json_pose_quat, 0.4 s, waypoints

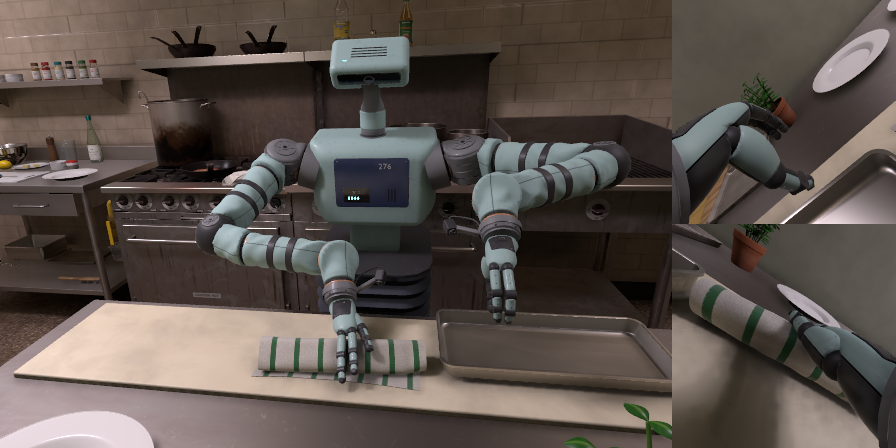R 546 15 1, 25 28 -93, 97 -4 25, 24, tips 48 87 61, 23 121 81, 2 127 88. L 580 228 138, 34 -1 -94, -94 1 -34, 60, tips 13 -3 105, 18 -76 105, 3 -76 106. Base. Camera 1187 98 477, -93 -17 -32, -16 99 -4
{"right": {"position": [0.546, 0.015, 0.001], "rotation": [0.012, -0.696, -0.692, -0.190], "gripper": 0.024, "thumb": [0.048, 0.087, 0.061], "index": [0.023, 0.121, 0.081], "middle": [0.002, 0.127, 0.088]}, "left": {"position": [0.580, 0.228, 0.138], "rotation": [0.120, -0.693, 0.701, -0.124], "gripper": 0.060, "thumb": [0.013, -0.003, 0.105], "index": [0.018, -0.076, 0.105], "middle": [0.003, -0.076, 0.106]}, "base": [0.000, 0.000, 0.000]}

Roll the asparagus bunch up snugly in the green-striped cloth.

{"right": {"position": [0.591, 0.014, -0.008], "rotation": [0.066, -0.709, -0.687, -0.142], "thumb": [0.046, 0.087, 0.062], "index": [0.023, 0.123, 0.080], "middle": [0.003, 0.127, 0.086]}, "left": {"gripper": 0.059, "index": [0.017, -0.075, 0.106], "middle": [0.003, -0.075, 0.106]}}
